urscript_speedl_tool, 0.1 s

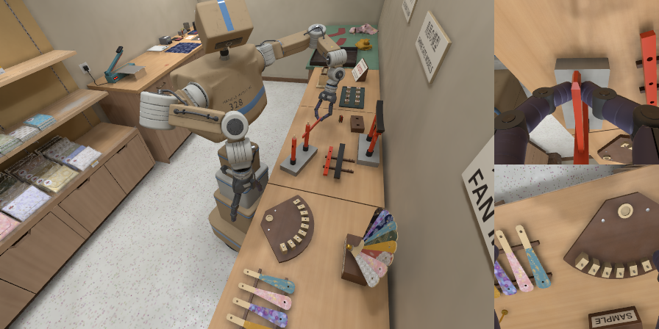R -62 634 467, 0 100 0, 61 0 79, 126, tips 0 -74 146, 0 74 147. L 331 726 1068, -27 93 -24, 76 5 -65, 0, tips 0 9 145, 0 -8 146. Base. Camera 885, -7 70 72, 100 10 0

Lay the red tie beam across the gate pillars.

speedl(in_tool([0.000, 0.000, 0.000, 0.00, 0.00, 0.00]), a=5) # right
rq_move(0) # right
set_thumb([0.000, 0.000, 0.000]) # right
set_index([0.000, 0.000, 0.000]) # right
speedl(in_tool([-0.119, 0.003, 0.041, 0.00, 0.00, 0.00]), a=5) # left
rq_move(255) # left
set_thumb([0.000, 0.000, 0.000]) # left
set_index([0.000, 0.000, 0.000]) # left
set_base([0.000, 0.000, 0.00])
